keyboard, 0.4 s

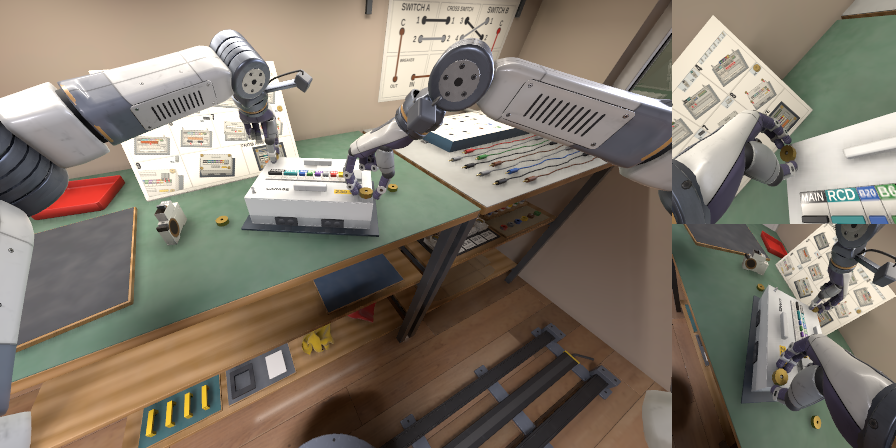R 61 241 377, 1 100 0, -87 0 49, 27, tips 15 26 124, 24 68 125, 7 68 125, -10 39 63, -21 38 56. L -160 241 546, 0 100 0, 20 0 -98, 27, tips 16 -26 125, 23 -68 125, 6 -68 125, -10 -41 64, -21 -39 57. Base. Head -2 41. Camera 337, 0 66 75, 100 0 0

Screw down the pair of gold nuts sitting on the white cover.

R> q44 little 0 0 1 L> q44 x1 ring 0 0 1 little 0 0 2
